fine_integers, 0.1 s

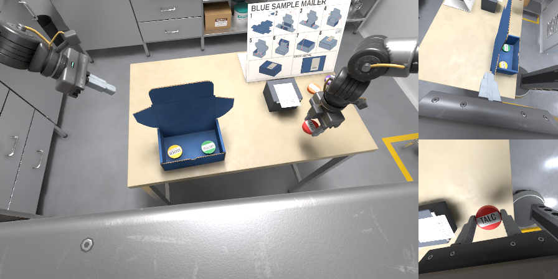R 444 -399 959, 1 -1 -100, -100 -8 -1, 53. L 530 236 1120, 5 -62 -79, -100 -8 0, 0. Base. Head -6 63. Camera 113 -7 1577, 45 -4 -89, -10 -100 0
44381,-39913,95940,-23134,21245,-139,5333,52951,23556,111952,19152,-17779,6665,0,0,0,0,-979,11009

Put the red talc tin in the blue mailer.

44875,-33033,96725,-23134,21226,-75,4541,52950,23597,111920,19151,-17773,6665,12,-4,0,-1,-971,11006
